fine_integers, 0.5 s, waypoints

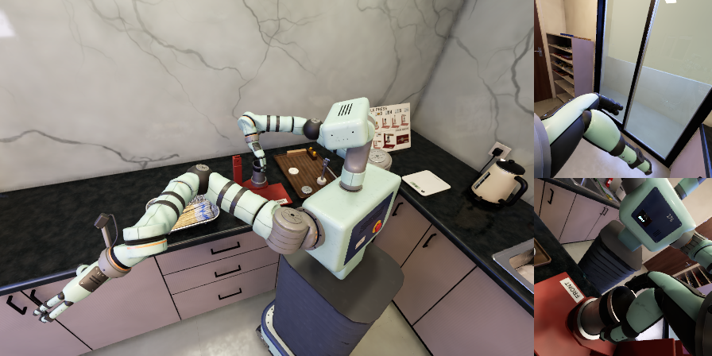R 482 -29 219, 0 0 -100, -97 25 0, 64, tips 12 1 104, 17 78 105, 3 78 105. L 244 709 396, 67 47 -57, 58 -82 0, 81, tips 13 10 103, 18 -89 104, 3 -90 105. Base. Camera -205 583 918, 55 -53 -64, -67 -74 5
48174,-2919,21943,19192,-24834,-12,6448,1230,78,10421,1745,7808,10526,284,7764,10546,24366,70926,39566,-24412,-7764,-12716,8060,1270,1029,10332,1783,-8902,10426,340,-8951,10525,0,0,0

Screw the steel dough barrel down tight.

48134,-2886,22093,29064,-11858,42,6514,1251,-20,10416,1743,7789,10526,283,7838,10544,24329,70949,39564,-24433,-7759,-12676,8060,1268,1029,10332,1784,-8900,10427,340,-8950,10526,-2,-5,2
